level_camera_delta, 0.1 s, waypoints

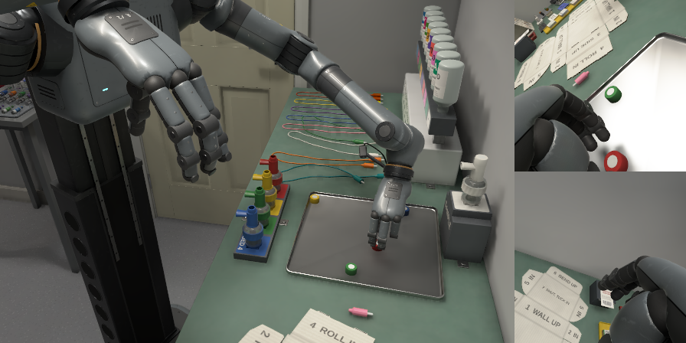R -98 223 423, 0 100 0, 79 0 -61, 96, tips 17 -13 122, 29 106 123, 6 107 125, -18 107 121. L 253 687 800, 0 100 0, 38 0 92, 33, tips 17 -22 123, 26 -71 124, 6 -72 125, -13 -41 67. Base. Camera 729, -2 53 85, 100 4 0

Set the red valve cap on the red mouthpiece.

R500500501 L499500501500500499501t500500500i500500500m500500500r500500500 B500500500
